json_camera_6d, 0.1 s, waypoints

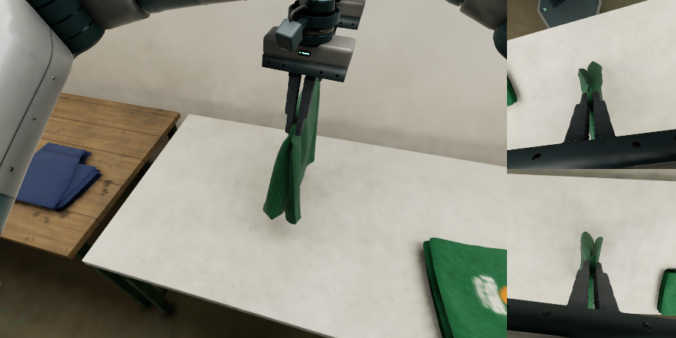R 159 -238 625, 0 66 75, 93 27 -23, 9. L 81 -83 487, -1 66 75, -93 -28 23, 8. Base. Head 0 48. Camera 737, 0 -67 -75
{"right": {"position": [0.159, -0.238, 0.625], "rotation": [0.358, -0.700, 0.618, 0.934, 0.271, -0.234], "gripper": 0.009}, "left": {"position": [0.081, -0.083, 0.487], "rotation": [-0.360, 0.698, -0.619, -0.933, -0.276, 0.231], "gripper": 0.008}, "base": [0.000, 0.000, 0.000], "head": [0.000, 0.838]}

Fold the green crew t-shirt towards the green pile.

{"right": {"position": [0.189, -0.227, 0.615], "rotation": [0.545, -0.629, 0.554, 0.838, 0.423, -0.344], "gripper": 0.007}, "left": {"position": [0.067, -0.091, 0.491], "rotation": [-0.547, 0.625, -0.556, -0.837, -0.427, 0.343], "gripper": 0.007}, "base": [0.000, 0.000, 0.001], "head": [-0.007, 0.844]}
